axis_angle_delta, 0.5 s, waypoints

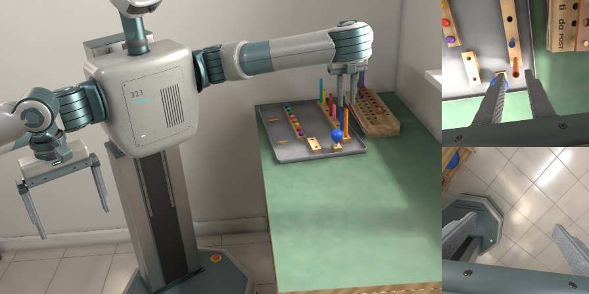R 412 -344 288, 0 0 -100, 0 -100 0, 128. L 205 687 170, 0 0 -100, 47 88 0, 32. Base. Camera 1252 -414 833, -78 42 -48, 52 84 -12

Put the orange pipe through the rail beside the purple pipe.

right position: 0.0 0.0 0.0; rotation: -0.91 -0.41 0.02 0.1
left position: 0.0 0.0 -5.7; rotation: -0.21 -0.55 -0.81 0.1
base: 0.0 0.0 0.0
